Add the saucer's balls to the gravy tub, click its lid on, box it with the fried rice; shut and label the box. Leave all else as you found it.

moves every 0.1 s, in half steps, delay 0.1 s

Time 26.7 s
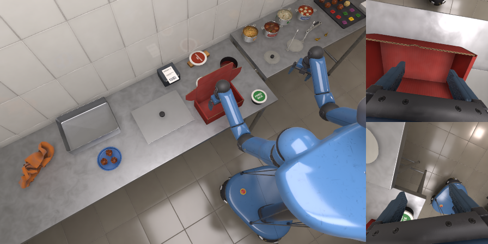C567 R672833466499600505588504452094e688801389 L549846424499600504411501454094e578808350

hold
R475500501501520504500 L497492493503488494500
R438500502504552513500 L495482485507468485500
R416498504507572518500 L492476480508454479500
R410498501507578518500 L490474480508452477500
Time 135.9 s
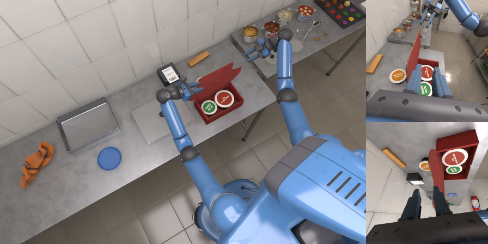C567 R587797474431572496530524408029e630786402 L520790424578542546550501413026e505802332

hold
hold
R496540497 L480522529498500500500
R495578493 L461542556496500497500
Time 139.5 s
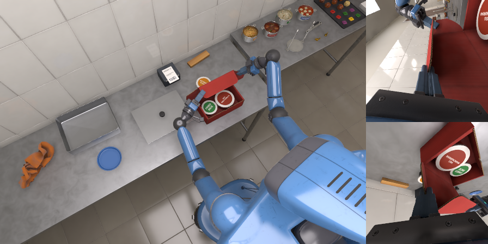C567 R579821464436576506493503400002e624810388 L526814431559484579482593532003e520830310

R505502505495506503506 L501494496465502481500
R507502505 L498504498496502499500
L498516502533502521500
R505502507 L496512501520502512500
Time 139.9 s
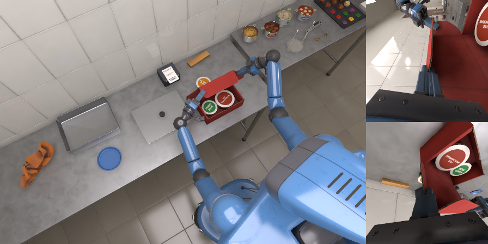C567 R579821464435576506493502400003e624810388 L526814431559485579483594530003e520830310

L498498498480502488523
R505502505498504502506 L499488496452502473500
L499484496441500468500
L498480500433500465500
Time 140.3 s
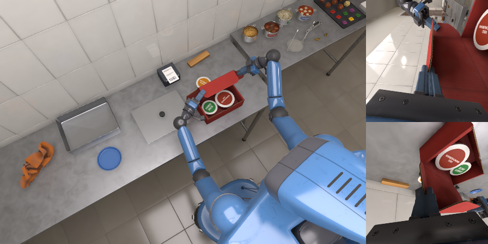C567 R580821465435576506492501400003e625810389 L527812430558499582498600503011e520830310

L497474504430502460500
L492474500434500461500
L475474481450500472500
L466476467470502484500
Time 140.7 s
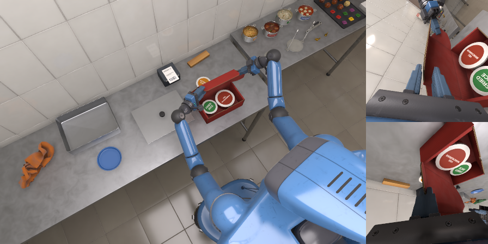C567 R580821465435576507491501400003e625810389 L524807429561520577523588459026e516825315

L465478469484504497500
L472484478497510514500
L478490488518524542500
L485494495532536565500
